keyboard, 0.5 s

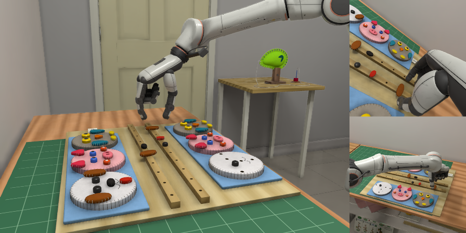R -62 245 931, -3 100 -2, -96 -4 -28, 31, tips 21 30 177, 22 103 178, 9 62 105, -14 57 94, -30 55 84. Base. Camera 321, 0 26 96, 100 -1 0

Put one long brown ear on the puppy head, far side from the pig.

> a7 f4 s2 x1
